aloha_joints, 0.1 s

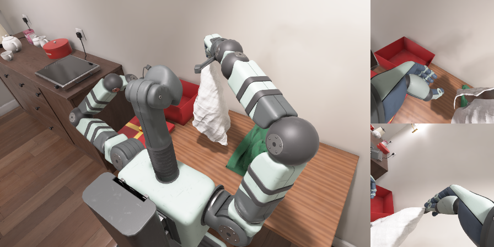R joints 170 18 60 95 19 -18 -22, 429 91 473, 42 39 -82, 53 63 57, 0, tips 11 39 105, 18 41 105, 4 43 107, -10 38 103. L joints 160 88 70 131 75 -13 35, 420 273 266, 38 -82 -42, -73 -55 40, 26, tips 13 -20 104, 18 -59 105, 3 -59 105, -10 -60 102. Torso joints 582. Base. Camera -204 -329 863, 54 50 -67, 59 -80 -11
[2.800, 1.533, 1.217, 2.289, 1.307, -0.223, 0.613, 0.33, 0.013, -0.020, 0.104, 0.018, -0.059, 0.105, 0.003, -0.059, 0.105, -0.010, -0.060, 0.102, 2.967, 0.306, 1.046, 1.656, 0.323, -0.318, -0.390, 0.00, 0.011, 0.039, 0.105, 0.018, 0.041, 0.105, 0.004, 0.043, 0.107, -0.010, 0.038, 0.103, 0.582, 0.000, 0.000, 0.000]

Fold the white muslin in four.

[2.800, 1.534, 1.217, 2.289, 1.307, -0.223, 0.613, 0.33, 0.013, -0.020, 0.104, 0.018, -0.059, 0.105, 0.003, -0.059, 0.105, -0.010, -0.059, 0.102, 2.967, 0.306, 1.046, 1.656, 0.323, -0.318, -0.390, 0.00, 0.018, 0.071, 0.086, 0.016, 0.022, 0.095, 0.004, 0.029, 0.100, -0.010, 0.039, 0.102, 0.582, 0.000, 0.000, 0.000]
